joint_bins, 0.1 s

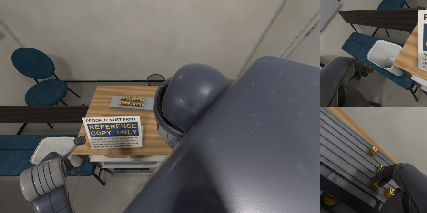R joints 87 17 24 75 26 -70 -61, 67 -649 67, 1 -1 -100, 58 -82 2, 81, tips 15 -1 124, 23 95 126, 6 95 125, -10 40 66, -21 39 59. L joints -34 17 -6 108 -21 -95 33, 429 4 230, 0 0 -100, -100 0 0, 96, tips 15 12 123, 21 -106 124, 4 -106 125, -13 -107 122, -28 -104 102. Torso joints 720. Base. Head -62 54. Camera 66 -67 772, 27 -52 -81, -88 -47 0

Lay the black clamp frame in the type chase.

125 124 128 128 129 133 129 213 128 128 128 128 128 128 128 128 128 128 128 128 128 128 128 128 128 128 128 128 128 128 255 128 128 128 128 128 128 128 128 128 128 128 128 128 128 128 128 128 128 128 128 128
